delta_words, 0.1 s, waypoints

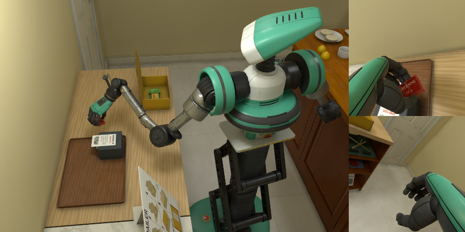R 534 1104 1604, -19 97 17, -72 -26 64, 42, tips 15 19 124, 21 75 126, 4 75 126, -13 75 122, -27 77 110. L -368 1103 1223, -13 99 5, 80 8 60, 34, tips 15 -23 124, 21 -72 125, 4 -72 126, -13 -71 122, -27 -67 109. Base. Camera 2126, 0 66 75, 100 0 0

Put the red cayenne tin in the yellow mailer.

R right 0 close 1t500499500i500499500m500500500r500500500l500500500 L right 130 up 10 away 60 tipnear 2 cw 21 tipleft 6 close 14t499472491i500517496m500509497r501504498l500500500 B500500500
